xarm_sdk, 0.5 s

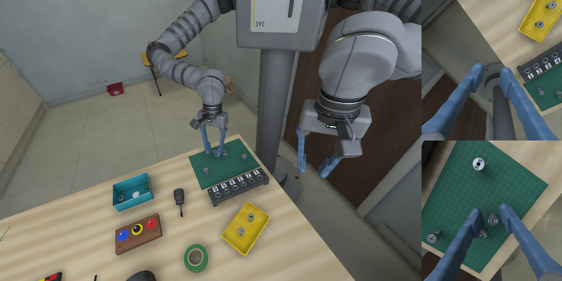R 507 -63 42, 21 2 -98, 9 -100 0, 27. L 571 261 197, 0 0 -100, 13 -99 0, 27. Camera 899 240 564, -57 -45 -69, -52 85 -12
right.set_servo_cartesian([506.6, -63.0, 42.1, -179.9, -11.9, 5.1])
right.set_gripper_position(188)
left.set_servo_cartesian([570.7, 260.5, 196.9, -179.9, -0.1, 7.3])
left.set_gripper_position(182)

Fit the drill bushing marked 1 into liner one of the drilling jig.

right.set_servo_cartesian([505.9, -63.1, 36.1, -179.9, -12.0, 5.1])
right.set_gripper_position(85)
left.set_servo_cartesian([570.6, 260.4, 196.9, -179.9, -0.1, 7.3])
